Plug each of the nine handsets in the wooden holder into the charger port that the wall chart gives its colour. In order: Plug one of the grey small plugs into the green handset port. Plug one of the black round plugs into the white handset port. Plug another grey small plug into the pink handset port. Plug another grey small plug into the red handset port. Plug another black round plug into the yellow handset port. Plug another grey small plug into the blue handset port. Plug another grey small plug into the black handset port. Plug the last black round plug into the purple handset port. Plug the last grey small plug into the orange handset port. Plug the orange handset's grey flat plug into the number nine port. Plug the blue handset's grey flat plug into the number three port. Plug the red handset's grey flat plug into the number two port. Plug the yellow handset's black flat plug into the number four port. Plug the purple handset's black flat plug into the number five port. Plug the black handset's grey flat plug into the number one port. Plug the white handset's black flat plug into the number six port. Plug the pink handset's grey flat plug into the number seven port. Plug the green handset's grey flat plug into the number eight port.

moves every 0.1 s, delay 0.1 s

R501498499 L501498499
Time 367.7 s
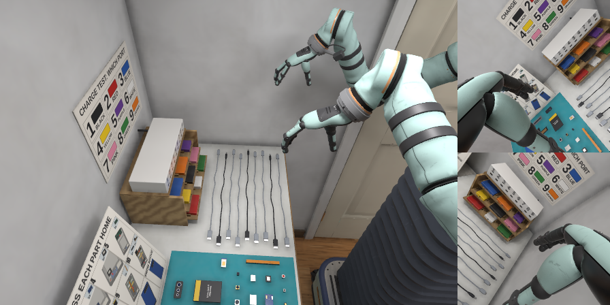C544 R551620449500600500400500507081t513490603i518589604m503589605e621631451 L542603359500600500600500493081t513510603i518411604m503411605e581577286

Rm500499500
Ri498500500m500484499
Ri496500500m500463488 L502499499
Ri496500500m501452468
Ri497500500m502462463
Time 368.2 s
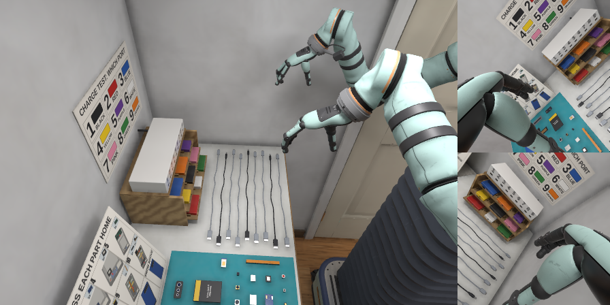C544 R551620449500600500400500507069t513490603i515589604m504555594e621631451 L542603359500600500600500493081t513510603i518411604m503411605e581577286

Rm502482471
hold
Rm500498494
Rm500500496
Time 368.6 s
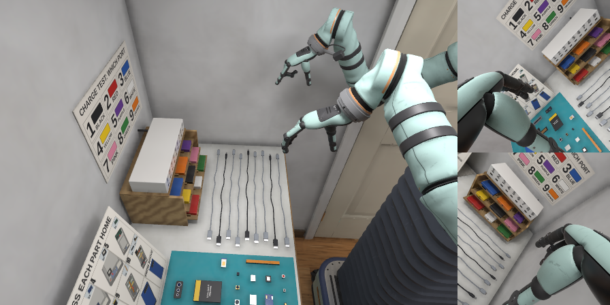C544 R551620449500600500400500507061t513490603i513589604m505536566e621631451 L542603359500600500600500493081t513510603i518411604m503411605e581577286

B504502500
B514506500
B526512500
B538517500
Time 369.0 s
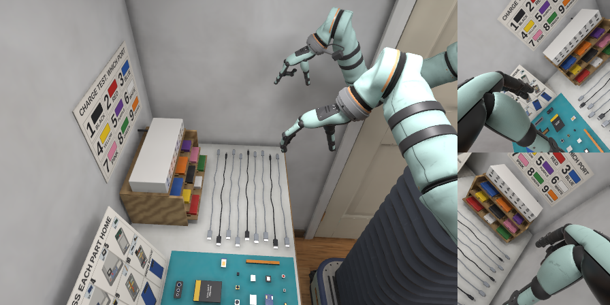C544 R547619448499600499400499507061t513489603i513589604m505537563e615631448 L538602357499600499600501493081t513510603i518411604m503411605e574578284

B547521500
B552524500
B553525500
B551523501
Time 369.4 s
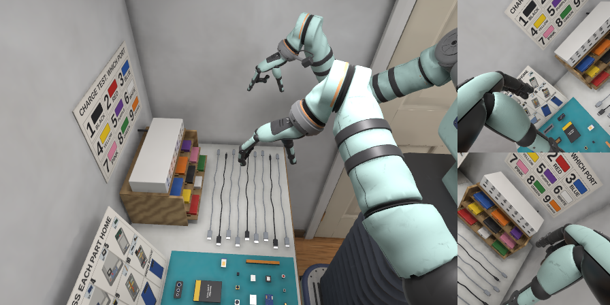C544 R521620438500600500400500507061t513489603i513589604m505537563e592631440 L512604347501600500600499493081t513510603i518411604m503411605e552578275

B545520501
B535516500
B523511500
B511505500
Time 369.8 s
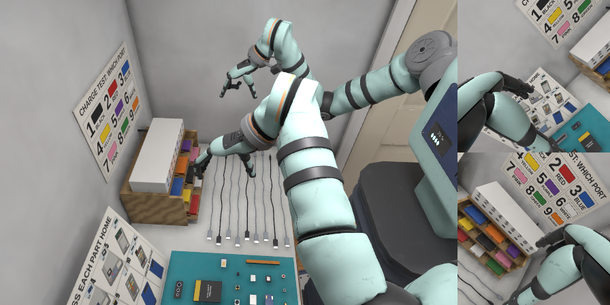C544 R505620431500600500400500507061t513489603i513589604m505537563e576631434 L496604341501600500600499493081t513510603i518411604m503411605e536577269

hold
hold
hold
hold
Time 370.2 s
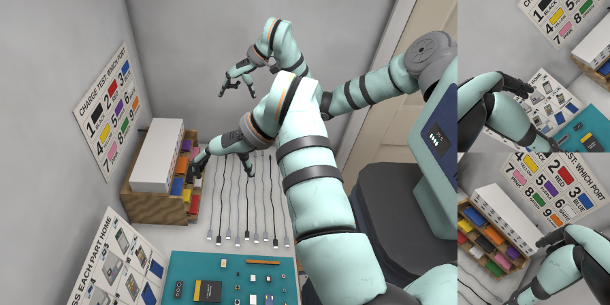C544 R507619432500600500400500507061t513489603i513589604m505537563e576631434 L498603342500600500600500493081t513510603i518411604m503411605e535577269

hold
hold
hold
hold
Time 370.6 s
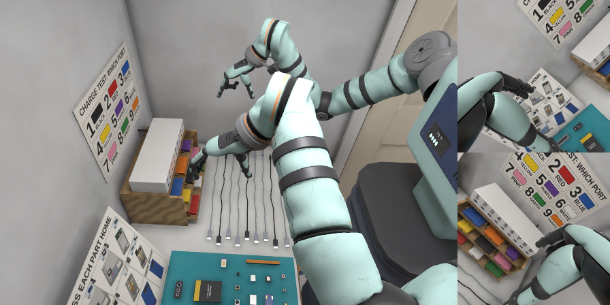C544 R505620432500600500400500507061t513489603i513589604m505537563e575631434 L496604341501600500600499493081t513510603i518411604m503411605e535577269

hold
hold
R501502499e502500509 L501502499e500498499
R500508499e505502521 L500509499e499498497
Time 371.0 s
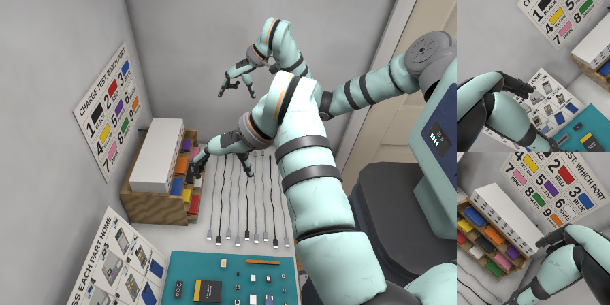C544 R506620432500600500400500507061t513489603i513589604m505537563e576631435 L497604342500600500600500493081t513510603i518411604m503411605e535577269

R500516499e507506528 L500516499e499502497
R500521500e508509530 L500521500e498507497
R501525500e509509529 L501525499e498512498
R502524499e508509525 L501524499e498514498
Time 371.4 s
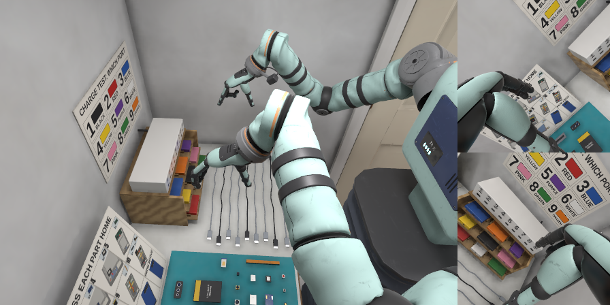C544 R505630432500600500400500507061t513489603i513589604m505537563e580635448 L496614342500600500600500493081t513510603i518411604m503411605e535580267

R501519499e505508521 L501520499e498513499
R501517499e502507518 L501517499e497513499
R501518499e503507518 L501519499500500499500e497514499
R501518499e502506517 L501519499e497514499
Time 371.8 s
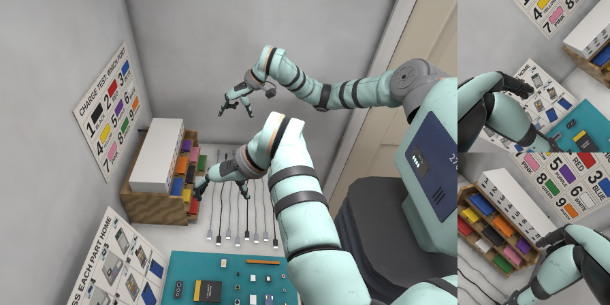C544 R505640432500600500400500507061t513489603i513589604m505537563e583638456 L496624342501600500600499493081t513510603i518411604m503411605e534586267

R501518499e502504517 L502518499e497513499
R501518499e503502518 L502518499e497512499
R502518499e503499519 L501518499e497512499
R501500502 L501501503e499505501
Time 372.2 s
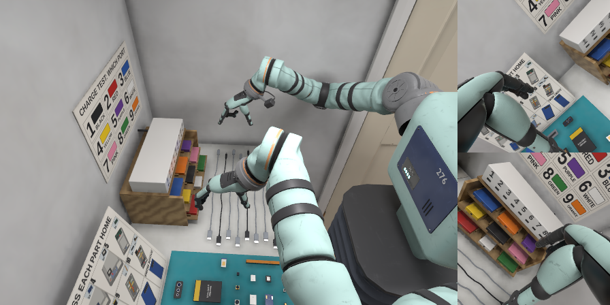C544 R505644431500600500400500507061t513489603i513589604m505537563e583639461 L496626341500600500600500493081t513510603i518411604m503411605e533585266

hold
hold
hold
hold
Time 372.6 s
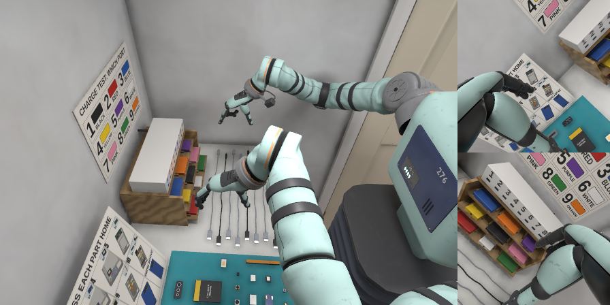C544 R505645431500600500400500507061t513489603i513589604m505537563e584640461 L496629341501600500600499493081t513510603i518411604m503411605e533589266

hold
B500500501
B501501502
B501501503
B501502504
R501499499 B502502506
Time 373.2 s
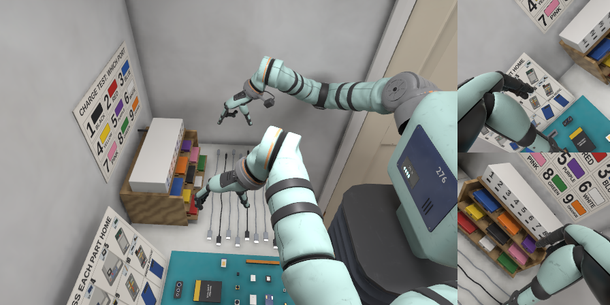C544 R504645431500600500400500506061t513489603i513589604m505537563e582640460 L496629341501600500600499494081t513510603i518411604m503411605e533589265

B502503507
B502503508
B502503509
B503504510
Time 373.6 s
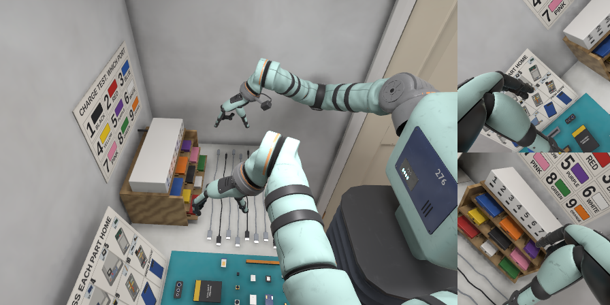C544 R502645427500600500400500504061t513489603i513589604m505537563e578640458 L495629337501600500600499496081t513510603i518411604m503411605e534589262

B503504511
B503504512
B504505513
B504506514
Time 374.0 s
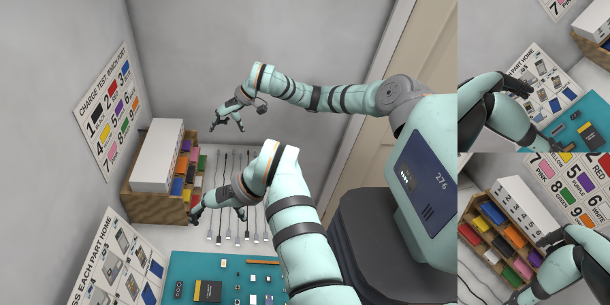C544 R497645421500600500400500500061t513489603i513589604m505537563e573640454 L494629331501600500600499500081t513510603i518411604m503411605e535589257

B504506515
B504506515
B504506515
B504506516
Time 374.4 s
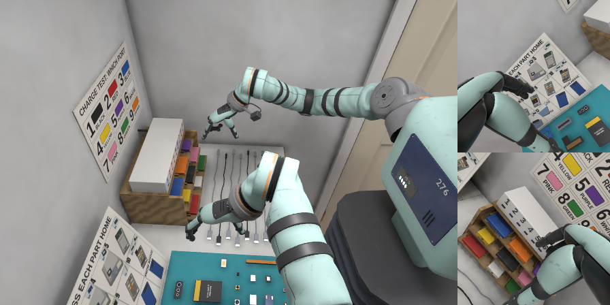C544 R492645412500600500400500496061t513489603i513589604m505537563e566640450 L493629322501600500600499504081t513510603i518411604m503411605e538589250

B505506517
B505506517
B505506518
B505507518
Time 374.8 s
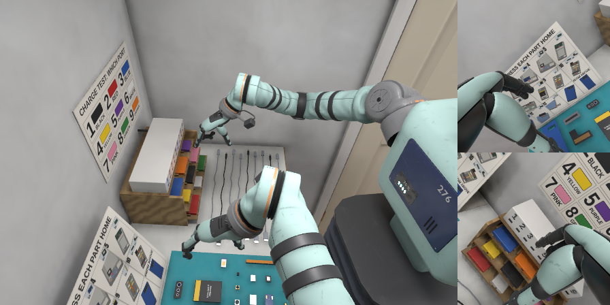C544 R486645403500600500400500491061t513489603i513589604m505537563e558640444 L492629313501600500600499509081t513510603i518411604m503411605e540589244

B505507517
B505506517
B505506518
B505507518
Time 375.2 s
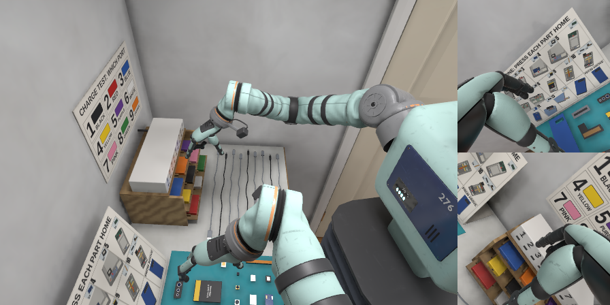C544 R481645393500600500401500485061t513489603i513589604m505537563e550640438 L491629303501600500599499515081t513510603i518411604m503411605e543589237

B504507517
B504506517
B505506516
B505506516
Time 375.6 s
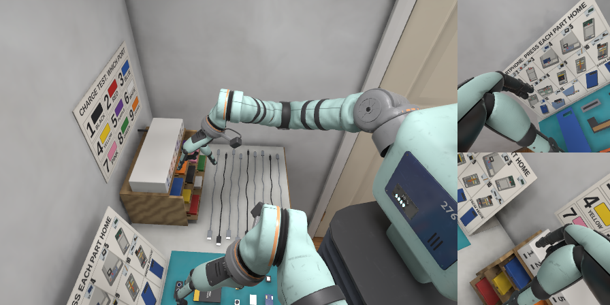C544 R476645383500600500402500480061t513489603i513589604m505537563e543640431 L491629294501600500598499520081t513510603i518411604m503411605e547589230

B498498495
hold
hold
hold
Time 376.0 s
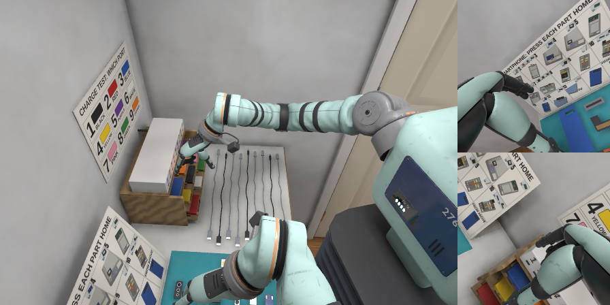C544 R477645383500600500402500480061t513489603i513589604m505537563e545640432 L492629294501600500598499520081t513510603i518411604m503411605e547589231

hold
hold
hold
hold
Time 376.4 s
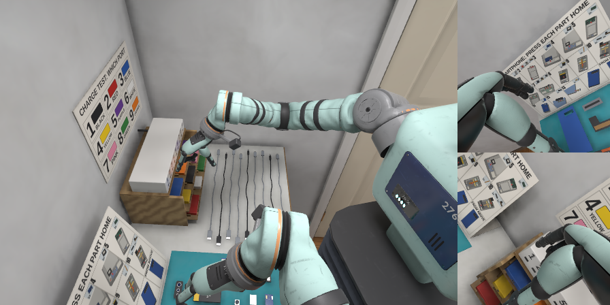C544 R476645383500600500402500480061t513489603i513589604m505537563e544640432 L491629294501600500598499520081t513510603i518411604m503411605e547589231

hold
hold
hold
hold
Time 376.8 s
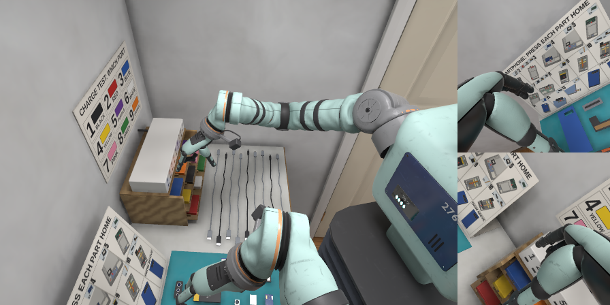C544 R477645384500600500402500480061t513489603i513589604m505537563e545640432 L492629295501600500598499520081t513510603i518411604m503411605e546589231

hold
hold
hold
B500500499
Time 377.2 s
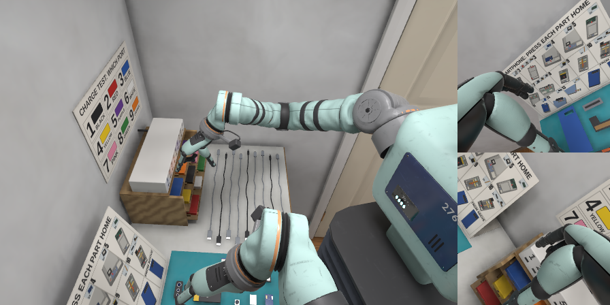C544 R477645383500600500402500480061t513489603i513589604m505537563e545640432 L491629294501600500598499520081t513510603i518411604m503411605e546589231

B499499496
B498497492
B498497491
B498498494
